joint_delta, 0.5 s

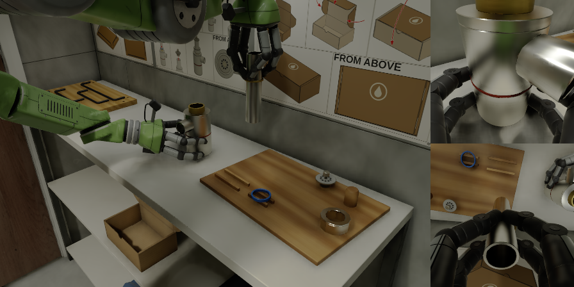R joints 0 6 54 54 117 151 39, 558 -202 235, 0 0 -100, 21 98 0, 0, tips 19 -7 145, 18 7 145, -18 10 145, -18 -12 146. L joints -8 11 11 33 120 -50 -23, 585 -42 32, 61 -75 -26, -78 -63 -1, 56, tips 18 36 146, 18 -36 146, -18 -37 146, -18 38 146. Torso joints 848. Base. Camera -93 -475 426, 78 44 -45, 48 -88 -3

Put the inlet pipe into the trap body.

R373612417477497509625500t499511495i500481490m500479490r500523489 L501501498500504497498485t500469490i501548478m501548479r501454483 B500500500
